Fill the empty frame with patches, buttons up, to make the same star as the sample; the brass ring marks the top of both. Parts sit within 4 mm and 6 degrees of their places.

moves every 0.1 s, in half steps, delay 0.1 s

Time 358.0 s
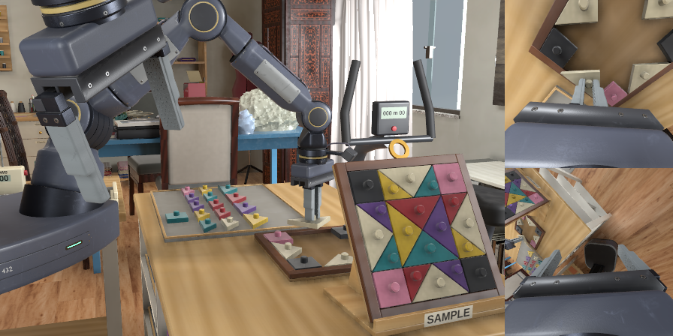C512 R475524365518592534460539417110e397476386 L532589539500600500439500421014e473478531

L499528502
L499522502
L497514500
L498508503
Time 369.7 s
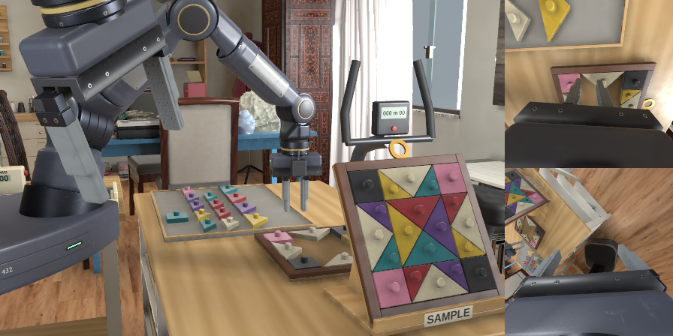C512 R475523365518592534460539417110e397476386 L520585543500600500599500514028e469476511

L399498532
L400500530
L402500531
L402500531
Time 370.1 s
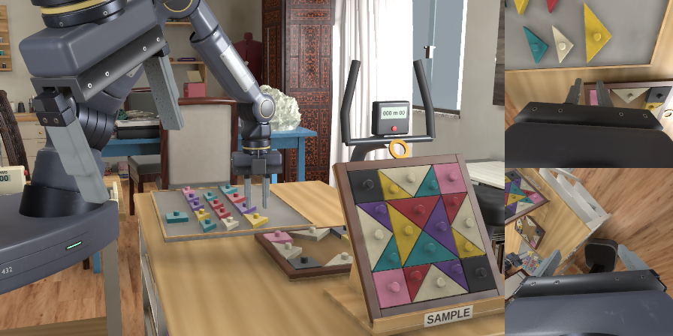C512 R475524365518592534460539417110e397476386 L498585550500600500599500514028e460466517

L406502529
L411508526
L428518523
L448526516
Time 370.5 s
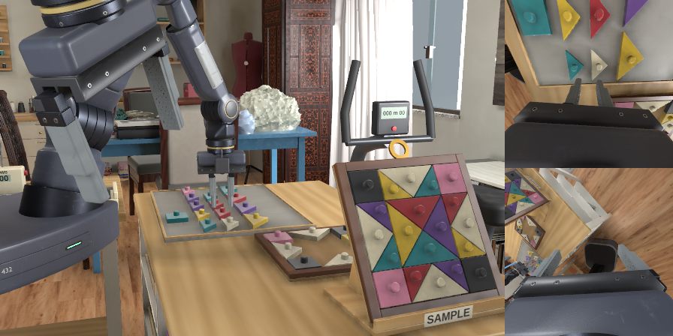C512 R475523365518592534460539417110e397476386 L478586556500600500599500514028e452459527

L473518510
hold
hold
hold
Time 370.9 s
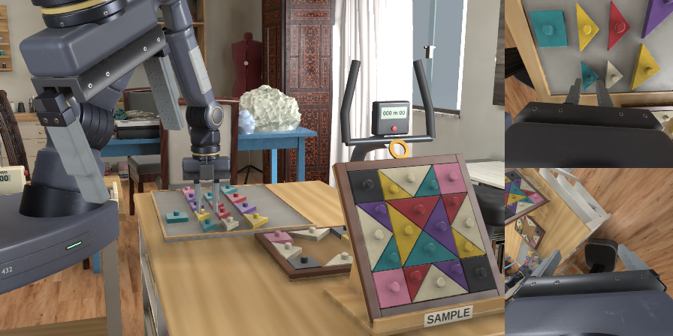C512 R475524365518592534460539417110e397476386 L471590558500600500599500514028e452460532

hold
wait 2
L500500500
hold
hold
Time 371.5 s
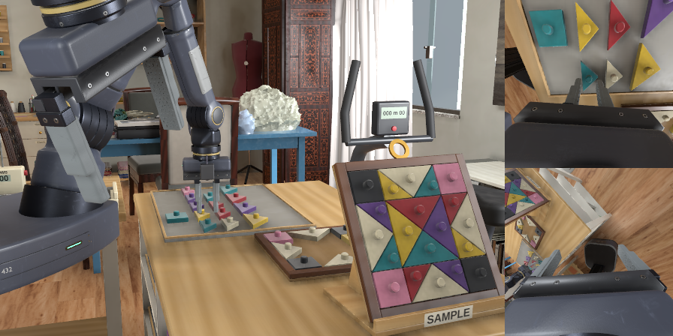C512 R475524365518592534460539417110e397476386 L471590558500600500599500514028e452460531

L497500500
hold
L497508500
L498526499
L497534500
L497526500
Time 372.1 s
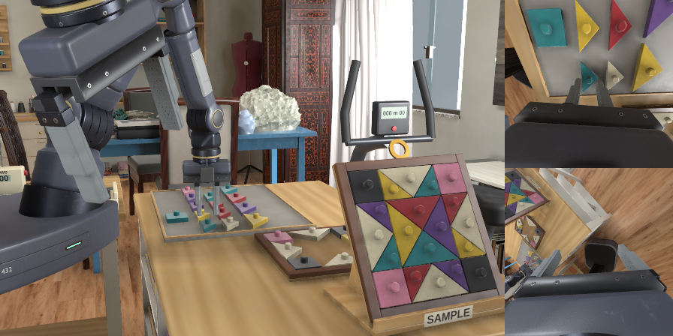C512 R475524365518592534460539417110e397476386 L471593558500600500599500514028e454462533

L497514500498502499485
hold
hold
L500498500
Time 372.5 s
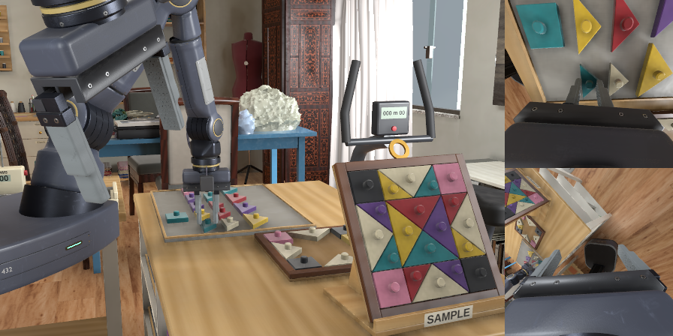C512 R475524366518592534460539417110e397476386 L471597558500600500599500513021e457464536

L500498500500500500497
hold
L497484500
L497458500
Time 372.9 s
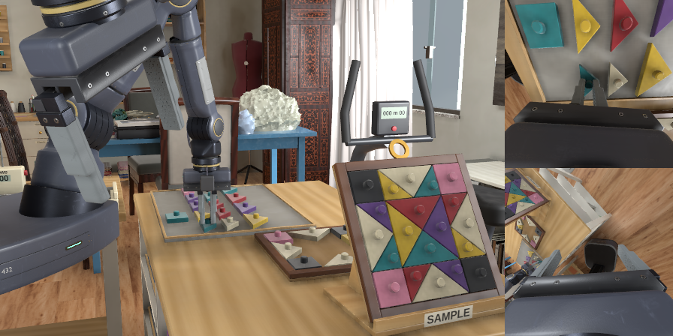C512 R475524365518592534460539417110e397476386 L471597558500600500599500513014e457464536

L505446496500504500500e462470461
L514454491500512500500e473480462
L533470482500526500500e489490472
L555484474500544500500
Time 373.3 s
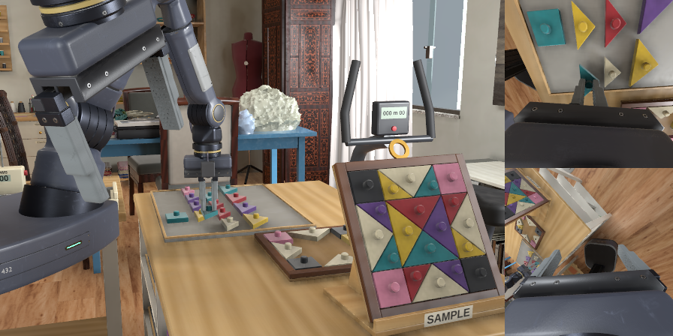C512 R475523365518592534460539417110e397476386 L472587557500600500600500509014e450459529

L568492466500554500500
L577496460500560500500
L581498458500564500500
L581500458500566500500
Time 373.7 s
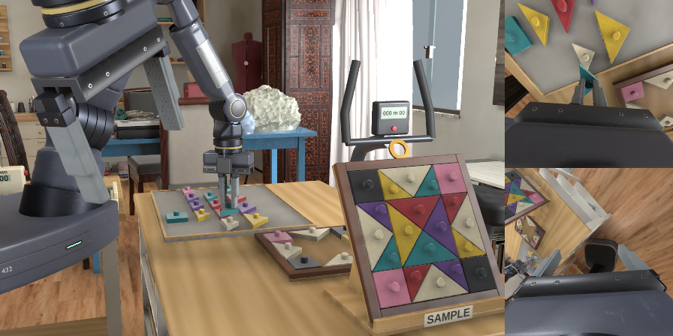C512 R475524365518592534460539417110e397476386 L487585550500600500596500471014e453460525

L578500459500564500500
L578498459498562499500
L580498460498562499500
L580498460500564497500
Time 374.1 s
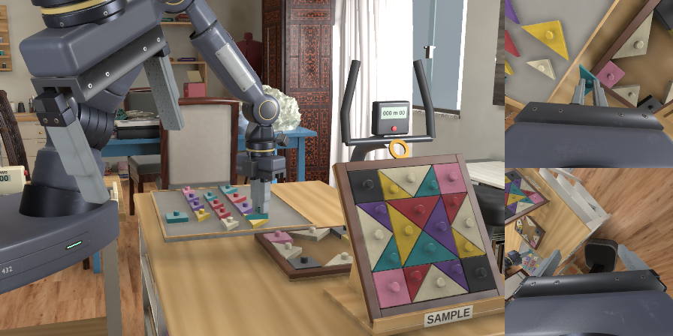C512 R475524365518592534460539417110e397476386 L507585539499600500566500425014e462467522

L580498460501564498500
L581498458500564500500
L578500459498564499500
L580500460498564499500
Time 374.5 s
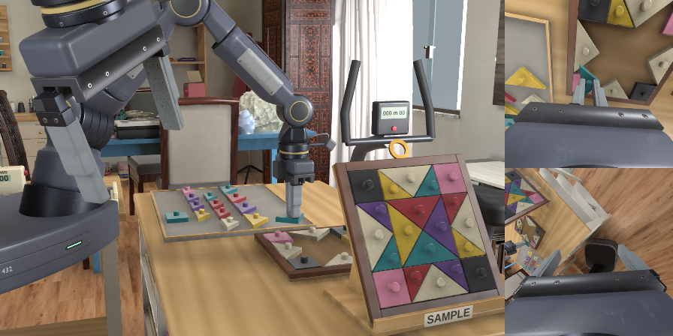C512 R475524365518592534460539417110e397476386 L523585531499600500528501404014e468472520

L580498460500564500500
L578498459500562500500
L577500460500560497500
L574504461500560497500
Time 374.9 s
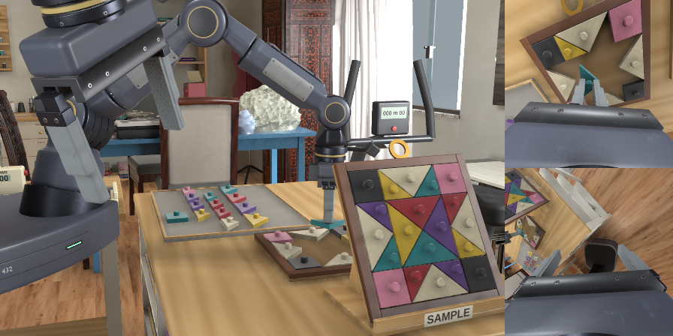C512 R475524365518592534460539417110e397476386 L541585522499600500479500402014e477483520

L565510466500552500500
L549518474500540500500
L529516484500524497500
L510506493500510497500
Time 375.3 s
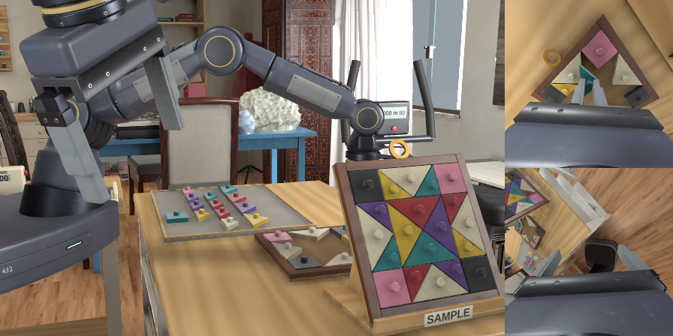C512 R475524365518592534460539417110e397476386 L556588515499600500443500418014e484497518

hold
hold
hold
hold
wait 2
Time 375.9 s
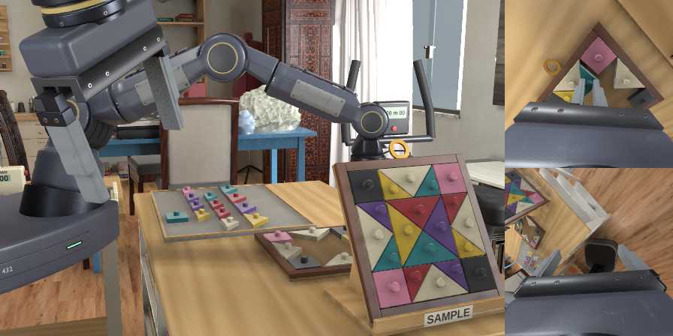C512 R475524365518592534460539417110e397476386 L557589514500600500440500420014e485498518

L499496502
hold
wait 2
L497514500
L496528499500502500500
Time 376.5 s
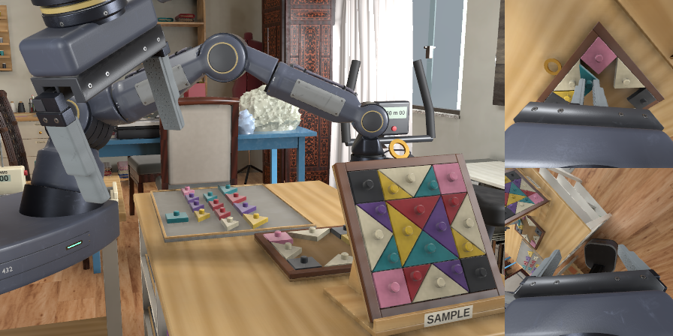C512 R475524365518592534460539417110e397476386 L557589514500600500440500420014e485499518

L497528500
L500520500
L501514498
L503510500
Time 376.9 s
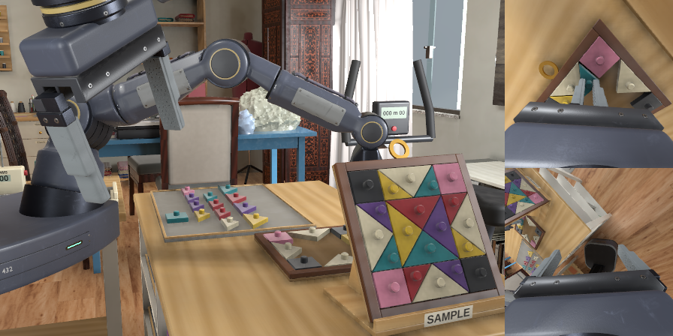C512 R475524365518592534460539417110e397476386 L557595514500600500439500421014e486502518

L502504501
L500502500500500500514
L498500499
hold
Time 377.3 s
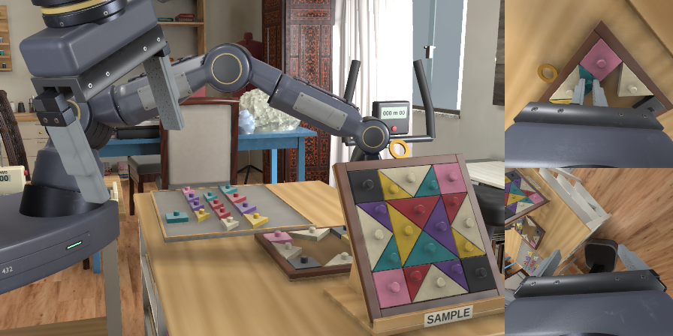C512 R475524365518592534460539417110e397475386 L558596514500600500439500421014e487504518

hold
hold
hold
hold
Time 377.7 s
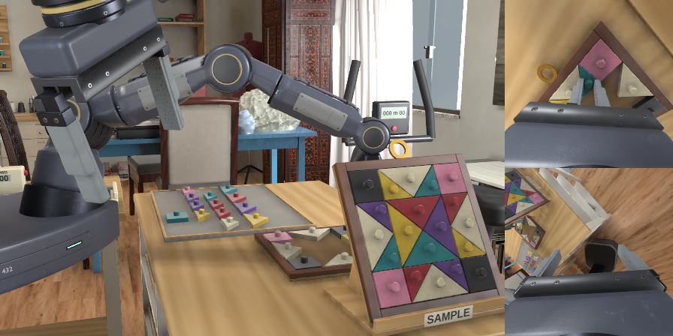C512 R475523365518592534460539417110e397475386 L558596514500600500439500421027e487504518

hold
L497494500
L497470500
L496448502e489476494
L486446512
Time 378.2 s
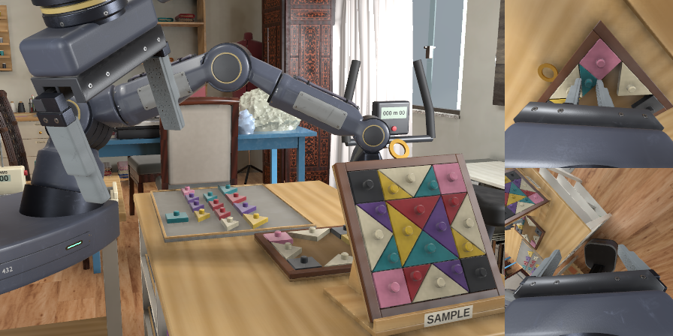C512 R475524365518592534460539417110e397476386 L558594514500600500439500421028e487502518

L470462523
L452476541500498500500
L434488558
L421494568
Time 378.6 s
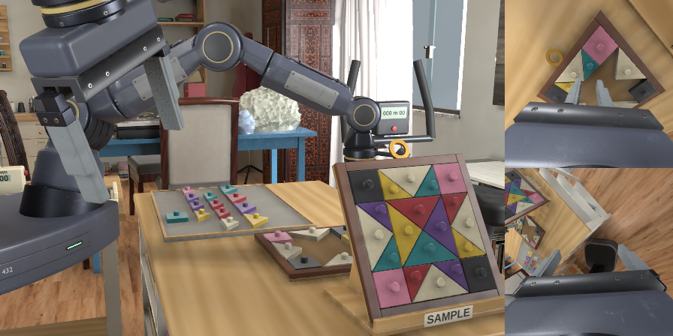C512 R475524365518592534460539417110e397476386 L550585520500600500440500420028e480488522

L414496575
L411498576499498502500
L412498574
L414498575
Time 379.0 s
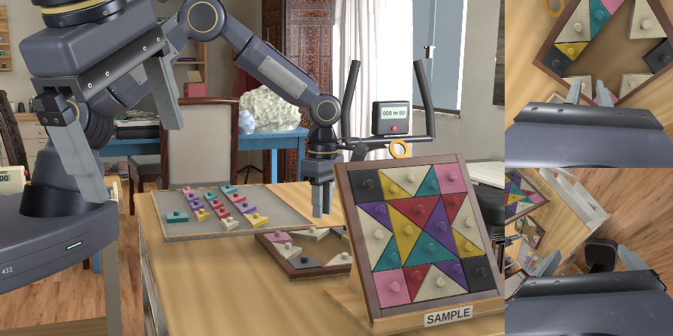C512 R475523366518592534460539417110e397476386 L534585534500600500440500420028e473478529

L414500575
L414500575500498500500
L414498575
L414498575
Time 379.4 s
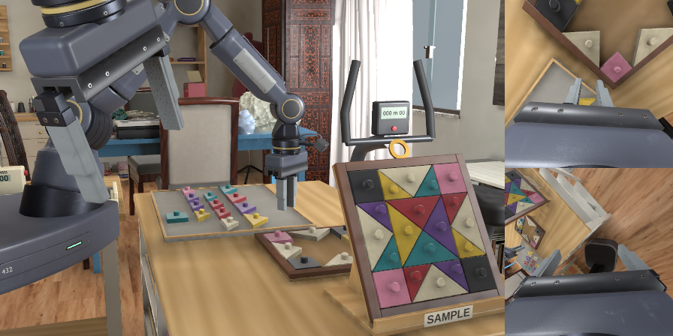C512 R475524366518592534460539417110e397476386 L516585551500600500441500419028e463469539

L413498572
L412498574502498501500e463482530
L415500574e465484526
L417504570500498500500e468490529
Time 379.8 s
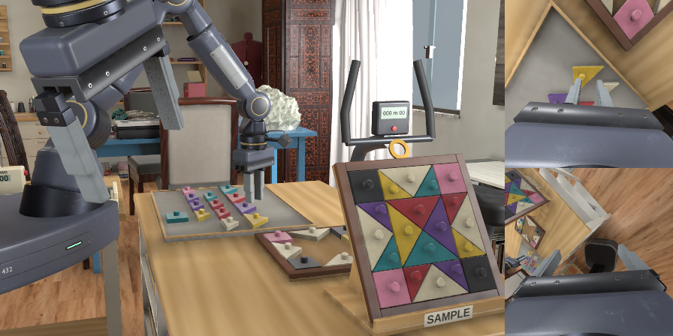C512 R475523366518592534460539417110e397476386 L497585567500600500441500419028e453464548

L422508567
L438518553
L455524536
L477518520
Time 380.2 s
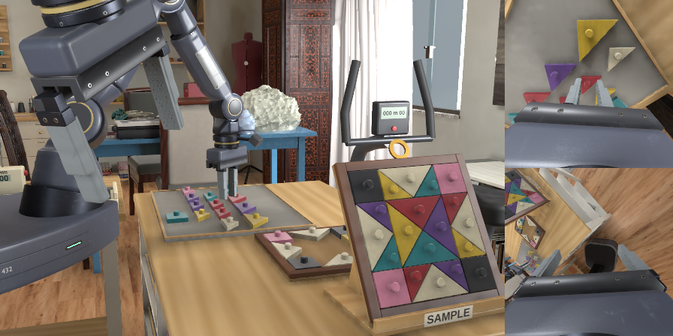C512 R475523366518592534460539417110e397476386 L480588582500600500442500418028e448464555

L492506507
hold
hold
L497516500
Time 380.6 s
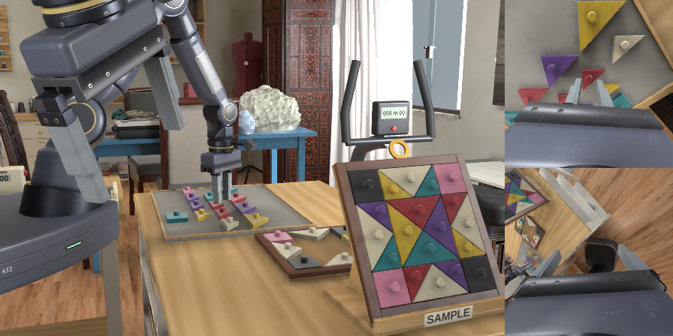C512 R475524366518592534460539417110e397476386 L478590584500600500442500418028e449464556

L497532500
L498532499
L500522500500500500485
hold
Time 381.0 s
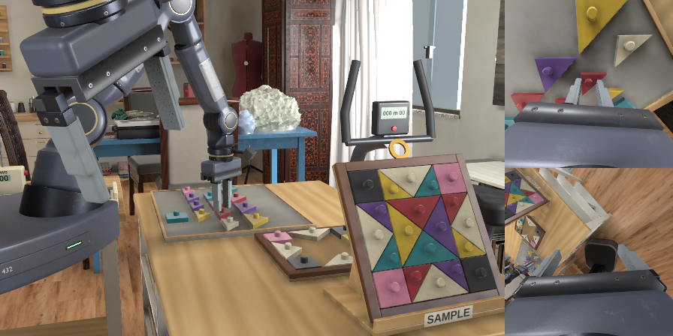C512 R475524366518592534460539417110e397476386 L478596584500600500442500418028e452467557

L497502500
hold
hold
L498498499
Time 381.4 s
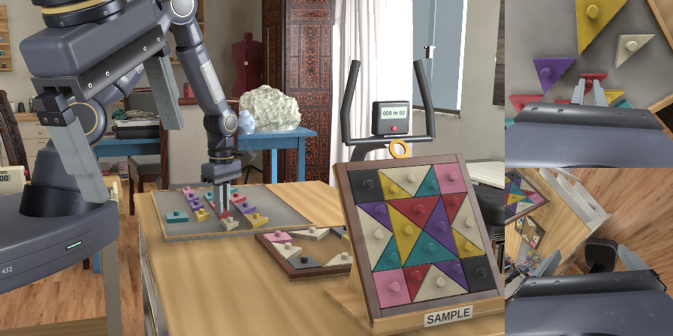C512 R475523366518592534460539417110e397476386 L478597584500600500442500418014e453468558

L498498499500500500497
hold
L497494500
L497470500
L501448498500498500500
